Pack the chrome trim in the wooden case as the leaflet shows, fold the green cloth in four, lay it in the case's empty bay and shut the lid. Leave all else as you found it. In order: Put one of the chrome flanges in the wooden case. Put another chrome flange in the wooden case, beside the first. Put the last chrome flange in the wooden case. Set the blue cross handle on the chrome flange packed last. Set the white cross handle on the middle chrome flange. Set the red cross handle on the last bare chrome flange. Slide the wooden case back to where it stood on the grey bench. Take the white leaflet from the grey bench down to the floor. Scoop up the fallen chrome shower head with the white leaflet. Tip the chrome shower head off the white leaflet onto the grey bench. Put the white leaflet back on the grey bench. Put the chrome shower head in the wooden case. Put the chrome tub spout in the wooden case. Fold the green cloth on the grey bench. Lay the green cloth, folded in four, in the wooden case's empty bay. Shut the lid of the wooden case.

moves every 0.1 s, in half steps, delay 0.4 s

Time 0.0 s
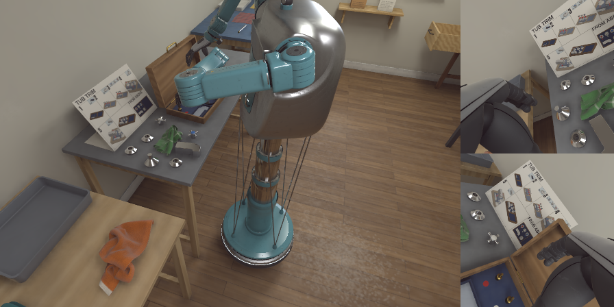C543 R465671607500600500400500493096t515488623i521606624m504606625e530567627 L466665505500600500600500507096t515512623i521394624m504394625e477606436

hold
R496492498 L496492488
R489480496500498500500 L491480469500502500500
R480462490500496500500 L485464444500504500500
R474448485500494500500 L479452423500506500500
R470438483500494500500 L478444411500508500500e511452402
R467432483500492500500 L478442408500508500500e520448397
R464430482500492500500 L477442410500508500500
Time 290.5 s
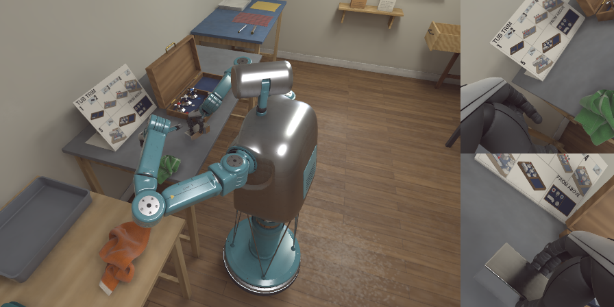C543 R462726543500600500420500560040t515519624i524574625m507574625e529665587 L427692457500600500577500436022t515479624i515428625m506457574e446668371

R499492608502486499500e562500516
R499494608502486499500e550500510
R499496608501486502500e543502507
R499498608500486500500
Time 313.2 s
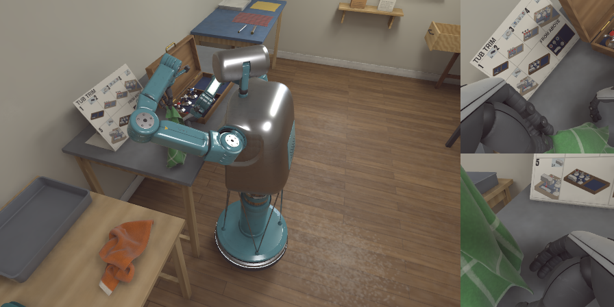C543 R446736527497573431405520525045t515517624i524577625m507577625e502689619 L437673510518598490586479454000t514466624i524455624m506452626e433642435

R497502490i500495500m500496500
Rt500504500i500495500m500496500
Ri500495500m500496500
Rt500503500i500495500m500496500
Rt500503500i500495500m500496500
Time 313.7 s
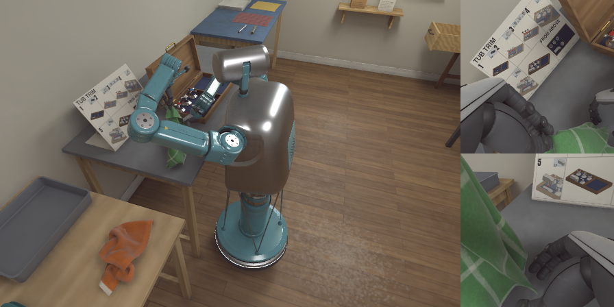C543 R445736525497573431405520525036t515522624i524572625m507573625e500690618 L437673510518598490586479454000t514466624i524455624m506452626e433642435

Rt500503500i500495500m500496500
Rt500503500i500495500m500496500
Rt500504500i500495500m500496500
Rt500504500i500495500m500496500
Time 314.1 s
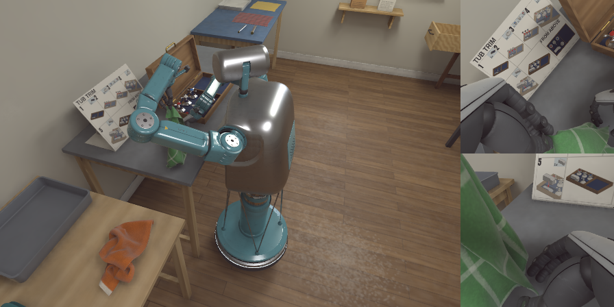C543 R445736525497573431405520525027t515525624i524566625m507568625e500690618 L437673510518598490586479454000t514466624i524455624m506452626e433642435

Rt500504500i500495500m500496500
Rt500504500i500495500m500496500
Rt500504500i500495500m500496500
Rt499504500i500494500m500496500
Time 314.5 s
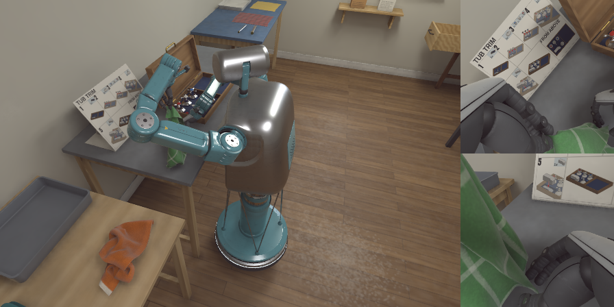C543 R445736525497573431405520525017t516529624i524560625m507563625e500690618 L437673510518598490586479454000t514466624i524455624m506452626e433642435

Rt499504500i500494500m500496500
Rt500504500i500494499m500495500
Rt500504500i500494498m500495500
Rt500504500m500495500
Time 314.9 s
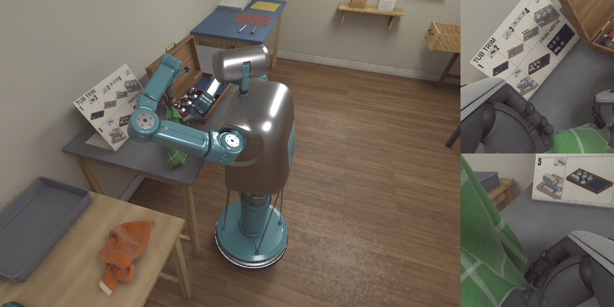C543 R445736525497573431405520525007t515534624i524554626m506559625e500690618 L437673510518598490586479454000t514466624i524455624m506452626e433642435

Rt500505500m500495500
Rt500506500m500495500
Rt501507500m500495500
Rt501506499i499500500m500498499
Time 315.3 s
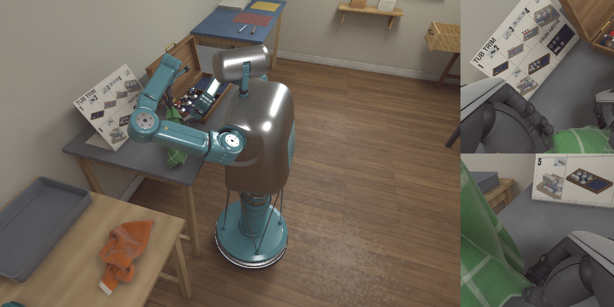C543 R445736525497573431405520525000t515537625i525548625m507553625e500690618 L437673510518598490586479454000t514466624i524455624m506452626e433642435

Rt502511496i498497499m499495497
Rt502516494i497494498m499492496
Rt502518493i497492497m499491495
Rt502517494
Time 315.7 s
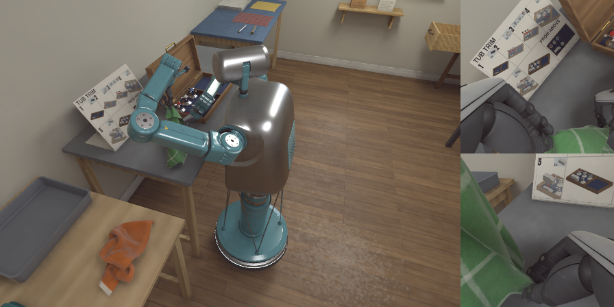C543 R445736525497573431405520525000t514538626i525549625m507551627e500690618 L437673510518598490586479454000t514466624i524455624m506452626e433642435

R501496502m498492496
R504482509503500498500 L502500496
R510464520506500498500 L507500492500498500500
R517442532510500497500e514442519 L512498486499496498500
